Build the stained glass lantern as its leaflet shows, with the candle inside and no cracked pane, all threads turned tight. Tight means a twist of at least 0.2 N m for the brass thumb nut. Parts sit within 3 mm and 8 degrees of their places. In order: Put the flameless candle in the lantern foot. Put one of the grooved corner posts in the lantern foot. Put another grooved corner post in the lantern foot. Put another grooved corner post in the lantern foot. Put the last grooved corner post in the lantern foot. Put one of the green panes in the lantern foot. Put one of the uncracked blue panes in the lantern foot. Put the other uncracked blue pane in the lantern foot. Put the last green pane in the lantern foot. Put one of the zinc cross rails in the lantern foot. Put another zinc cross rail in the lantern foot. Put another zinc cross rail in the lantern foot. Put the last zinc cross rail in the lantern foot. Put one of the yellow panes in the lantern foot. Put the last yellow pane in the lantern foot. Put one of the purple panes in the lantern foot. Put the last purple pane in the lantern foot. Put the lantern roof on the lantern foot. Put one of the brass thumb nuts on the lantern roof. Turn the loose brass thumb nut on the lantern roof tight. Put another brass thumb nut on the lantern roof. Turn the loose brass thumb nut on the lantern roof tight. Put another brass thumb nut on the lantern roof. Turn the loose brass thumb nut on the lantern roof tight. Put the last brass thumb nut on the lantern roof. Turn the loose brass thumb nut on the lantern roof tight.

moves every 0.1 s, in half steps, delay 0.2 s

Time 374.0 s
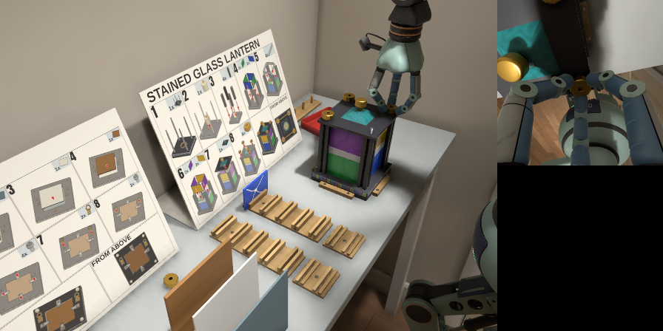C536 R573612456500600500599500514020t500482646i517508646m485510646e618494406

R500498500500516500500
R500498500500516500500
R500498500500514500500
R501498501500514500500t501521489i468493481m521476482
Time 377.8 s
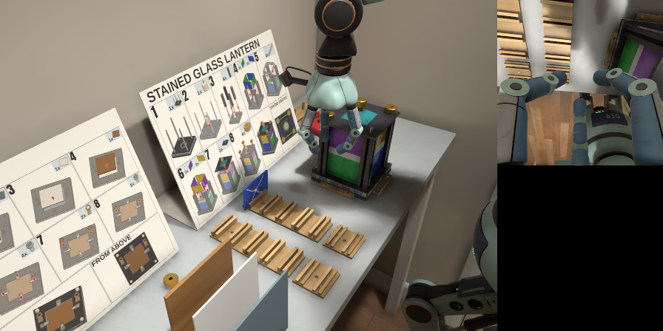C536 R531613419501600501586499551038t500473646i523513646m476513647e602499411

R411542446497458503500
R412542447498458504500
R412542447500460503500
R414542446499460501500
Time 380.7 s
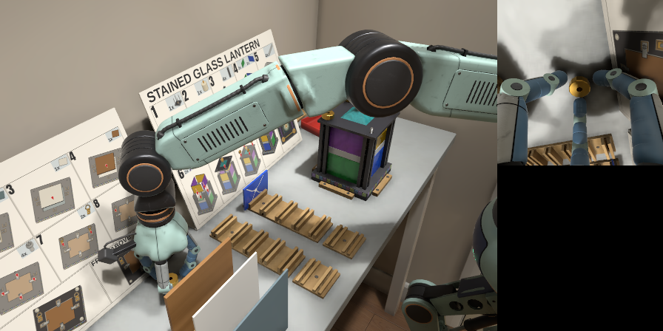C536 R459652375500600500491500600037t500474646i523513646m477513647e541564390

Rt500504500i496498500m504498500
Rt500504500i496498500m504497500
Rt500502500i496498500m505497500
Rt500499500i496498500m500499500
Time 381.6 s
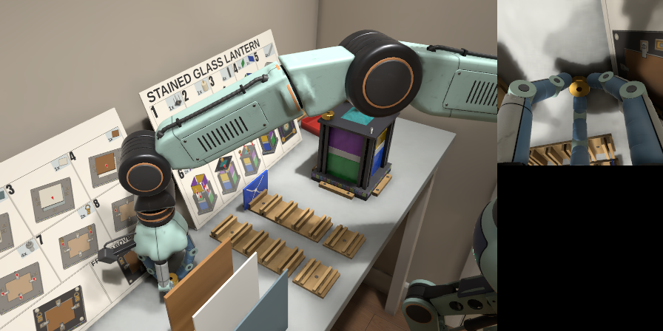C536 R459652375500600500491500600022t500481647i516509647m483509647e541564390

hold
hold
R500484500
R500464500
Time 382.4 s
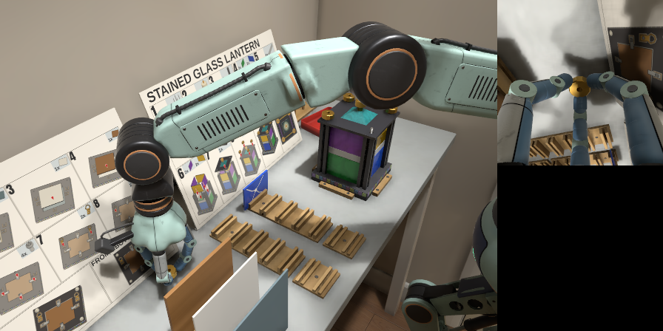C536 R459646375500600500491500600021t500481646i516509646m484510646e542560390

R547448528501450499500
R562464539501434499500t500510496i488493494m513492494
R570474542499426499500t500511495i487492493m514491492
R571476543499420499500t500513494i485491492m516490491
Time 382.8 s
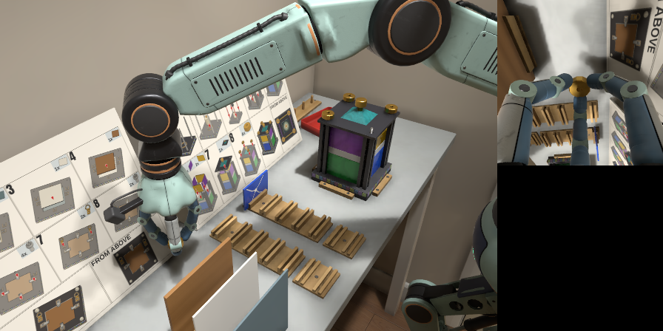C536 R464631377499600500474500597021t500481646i516509646m484510646e548544393

R573476545501418499500
R574478543501420499500
R576478545500420497500
R574476546500418497500
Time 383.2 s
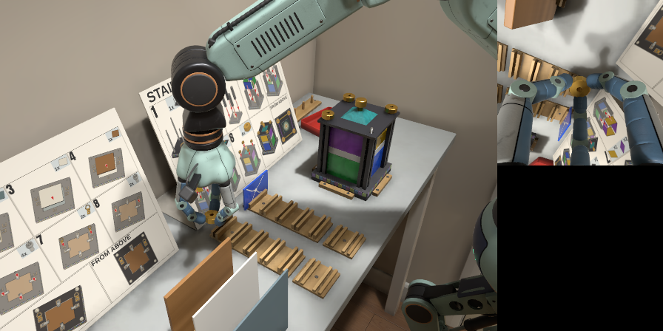C536 R481625388499600500420499561021t500481646i516508646m484509646e560526400

R573476545501418499500
R573478545501418499500
R573478545500420497500
R574476546500418497500
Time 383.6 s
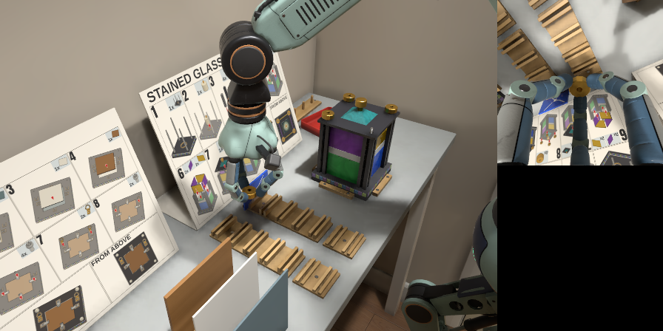C536 R498620398499600500400499502021t500481646i515508646m484509646e573514405

R573478545501420499500
R574478543501418499500
R574476543500418497500
R574476546500416497500
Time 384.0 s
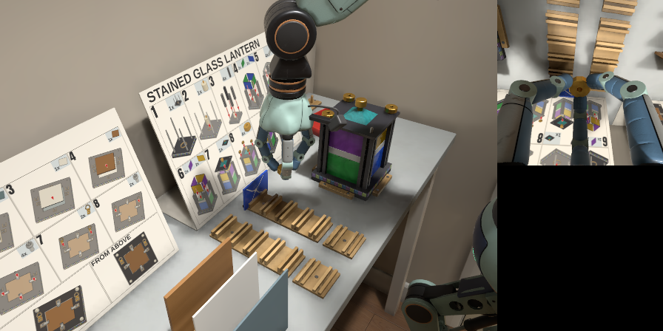C536 R514615408499600500417499444021t500481646i515508646m484509646e587505409

R573478545501418499500
R573478545501420499500
R574476546501418499500
R573476545501418499500
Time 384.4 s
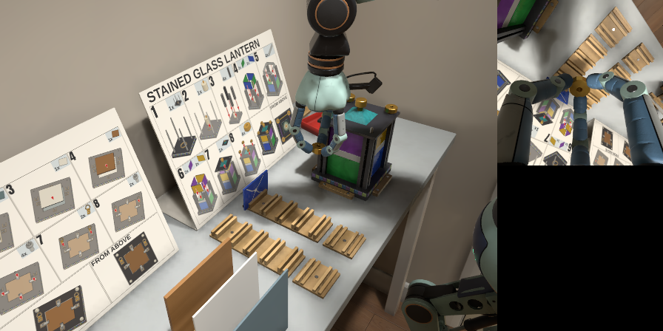C536 R530610418499600499465499406021t500481646i515508646m484509646e602499410

R570478542501422499500
R566480540501426499500i485492492m515490492
R553484535501440499500
R540492526501454499500
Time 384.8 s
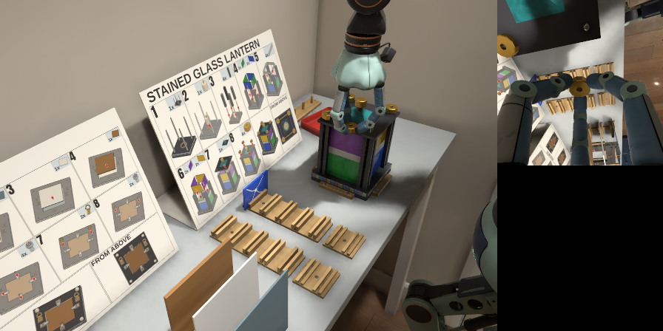C536 R547605428499600499526500403021t500481646i515508646m484509646e617495408

R525506515500472497500
R512516508501486499500t500511495i488493493m513491493
R503514503501494499500t500509496i489494494m511492494
Ri490494495m510493495
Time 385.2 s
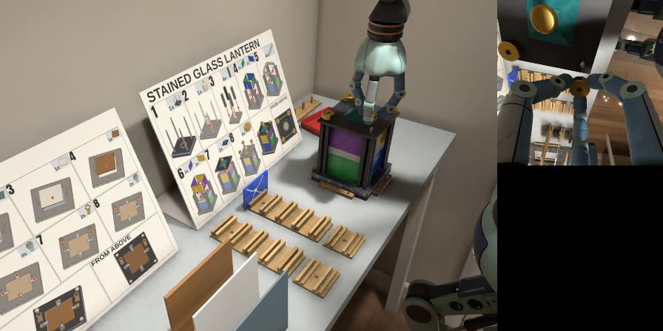C536 R556604433499600499558500419021t500481646i515509646m484509646e623494405

hold
R500500500
R501502501
R505506506
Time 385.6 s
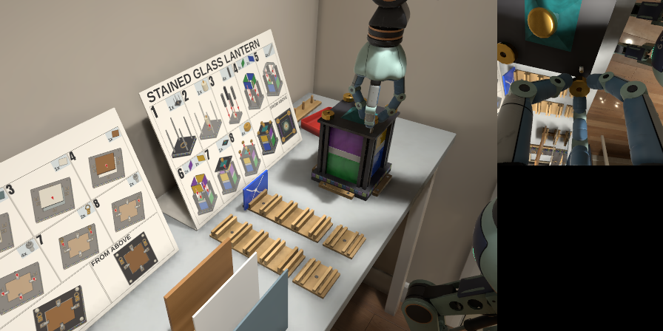C536 R557606434500600500560500420021t500481646i515509646m483509646e622494405

R507512510
R507516510
R505518506
R501516501
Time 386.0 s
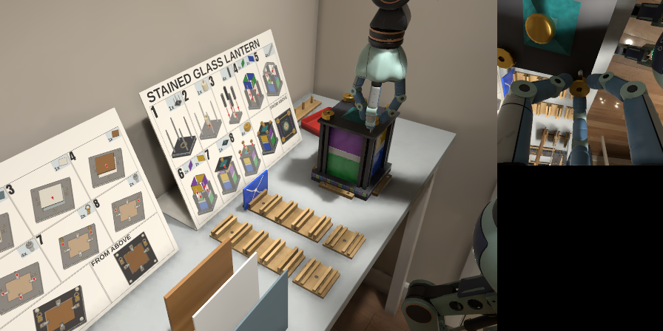C536 R557607435500600500560500420021t500481646i515509646m483509647e621494406

R500514500
R500508500
hold
Rt500510496i489493494m513492494
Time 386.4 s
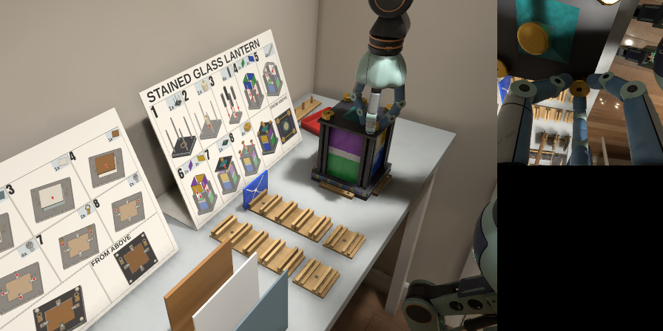C536 R558611436500600500560500420021t500481646i515509646m483509646e619494407

Rt500509496i490494495m511493494
R500502500500508500500t500511495i487492493m514491493
R500502500500546500500t500510496i489493494m512492494
R500500500500588500500
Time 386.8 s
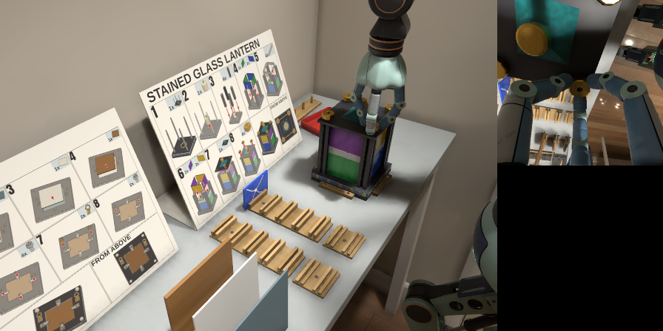C536 R558611436500600500559500420021t500481646i516509646m484509646e619494407

R499500499500608500500t500512495i487492493m514491493
R499500499500610500500t500513494i485491492m516490491
R499500501500608500500t500514494i484491491m516489491
R500500500500610500500t500514493
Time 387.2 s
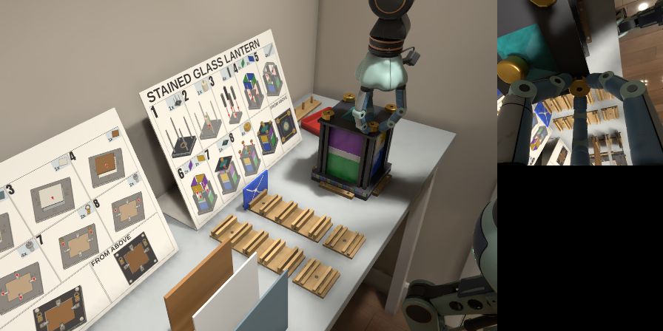C536 R558611436500600500499500400021t500481646i516508646m484509646e619494407

R500500500500610500500i483492491
R500500500500610500500
R500500500500608500500
R500500500500610500500
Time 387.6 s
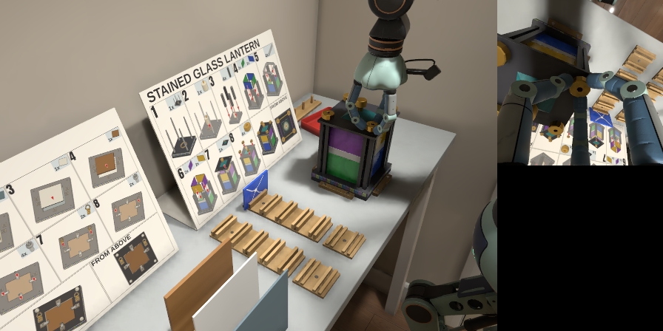C536 R558611436500600500425500434021t500482646i516508646m484510646e619494407

R500500500500608500500
R500500500500610500500
R500500500500612500500
R500500500500610500500
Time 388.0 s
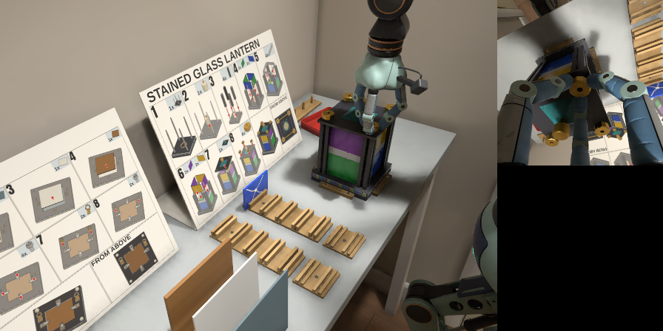C536 R558611436500600500401500511021t500482646i516509646m484510646e619494407

R500500500501610501500
R500500500501610501500
R500500500499608501500
R500500500499610501500
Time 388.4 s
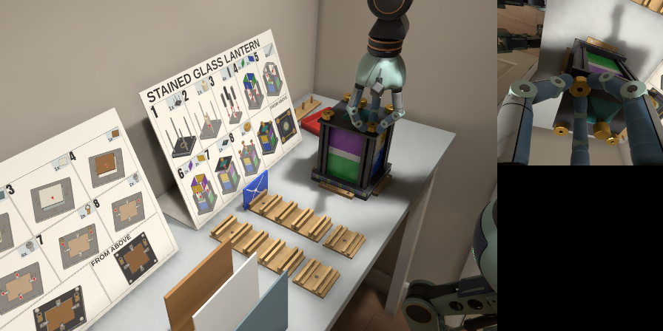C536 R558611436500600500442500581021t500482646i516509646m484510646e619494407

R500500500500612500500
R501500499500610500500
R501500499500610500500
R500500500500610500500t500513494m515488490
